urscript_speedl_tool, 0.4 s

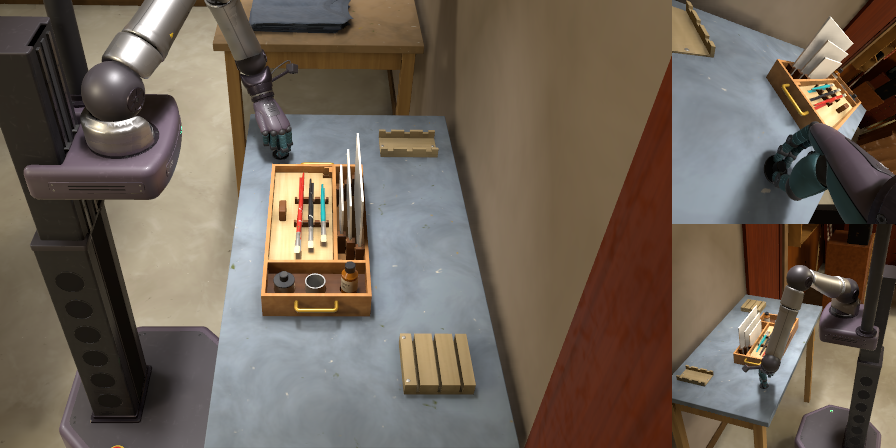R -122 1085 1484, 0 100 0, 51 0 -86, 10, tips 14 32 124, 24 57 126, 6 57 125, -10 40 63, -21 39 56. Base. Camera 1108, 1 67 74, 100 -2 0

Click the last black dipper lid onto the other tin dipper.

speedl(in_tool([-0.004, 0.012, -0.061, 0.00, 0.00, 0.02]), a=5)
rq_move(255)
set_thumb([0.002, 0.006, -0.003])
set_index([0.000, 0.000, 0.000])
set_middle([0.000, -0.002, 0.000])
set_ring([0.000, 0.000, -0.006])
set_little([-0.001, 0.002, -0.008])
set_base([0.000, 0.000, 0.000])
